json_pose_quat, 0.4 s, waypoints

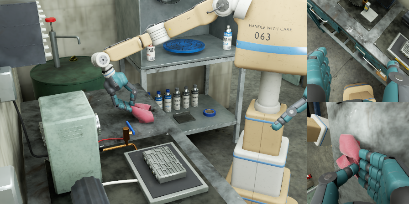R 295 -632 76, -19 43 -88, 57 -68 -46, 0, tips 0 -11 176, 43 13 182, 14 13 182, -14 13 182, -43 13 182. L 595 176 248, 53 -21 -82, -6 -98 21, 156, tips 0 97 180, 43 -93 183, 14 -93 183, -14 -93 183, -43 -93 183. Camera 1656 127 837, -82 -38 -44, -41 91 -2
{"right": {"position": [0.295, -0.632, 0.076], "rotation": [0.244, -0.915, -0.319, 0.020], "gripper": 0.000, "thumb": [0.000, -0.011, 0.176], "index": [0.043, 0.013, 0.182], "middle": [0.014, 0.013, 0.182], "ring": [-0.014, 0.013, 0.182], "little": [-0.043, 0.013, 0.182]}, "left": {"position": [0.595, 0.176, 0.248], "rotation": [0.108, 0.954, 0.000, 0.279], "gripper": 0.156, "thumb": [0.000, 0.097, 0.180], "index": [0.043, -0.093, 0.183], "middle": [0.014, -0.093, 0.183], "ring": [-0.014, -0.093, 0.183], "little": [-0.043, -0.093, 0.183]}}

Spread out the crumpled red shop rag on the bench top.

{"right": {"position": [0.328, -0.674, 0.046], "rotation": [0.171, -0.929, -0.325, 0.039], "thumb": [0.000, 0.006, 0.167], "index": [0.043, 0.005, 0.179], "middle": [0.014, 0.005, 0.179], "ring": [-0.014, 0.005, 0.179], "little": [-0.043, 0.005, 0.179]}, "left": {"rotation": [0.109, 0.954, 0.000, 0.279]}}
